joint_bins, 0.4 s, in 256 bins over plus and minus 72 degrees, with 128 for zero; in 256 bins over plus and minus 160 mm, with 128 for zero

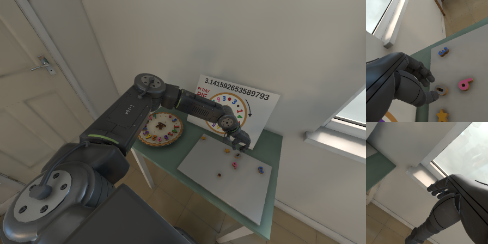R joints 140 67 -126 109 87 -66 41, 522 -319 327, 0 0 -100, 100 0 0, 81, tips 13 -10 103, 18 89 104, 3 90 105, -11 90 102, -24 88 86. L joints 93 30 -114 90 96 -31 -5, 548 29 88, 0 0 -100, -46 89 0, 16, tips 13 -25 105, 20 -53 106, 6 -54 106, -8 -34 55, -18 -33 50. Torso joints 714. Base. Camera 122 46 589, 59 41 -69, 57 -82 0

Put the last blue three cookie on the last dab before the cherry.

128 128 128 128 128 128 128 255 128 128 128 128 128 128 128 128 128 128 128 128 128 128 128 119 101 134 104 131 125 123 52 128 128 128 128 128 128 128 128 128 128 128 128 128 128 128 128 128 128 128
